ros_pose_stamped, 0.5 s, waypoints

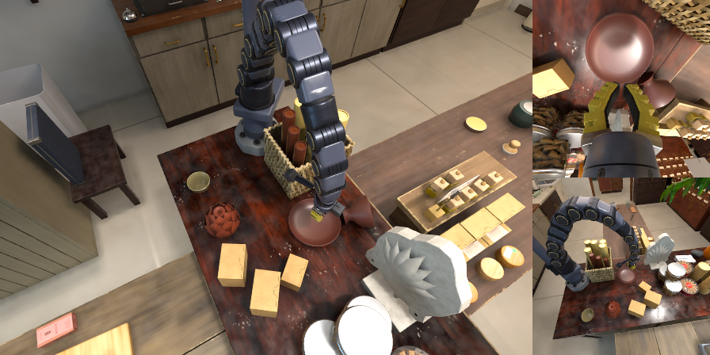R 267 -297 1050, 5 16 -99, 44 88 16, 6. Camera 225 -633 1666, -17 53 -83, 96 29 0
pose: {position: {x: 0.2672, y: -0.2971, z: 1.0497}, orientation: {x: 0.229, y: 0.970, z: 0.082, w: 0.008}}
gripper: {position: 0.0062}

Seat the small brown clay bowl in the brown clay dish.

pose: {position: {x: 0.3196, y: -0.2558, z: 1.0708}, orientation: {x: 0.308, y: 0.947, z: -0.090, w: -0.028}}
gripper: {position: 0.0219}
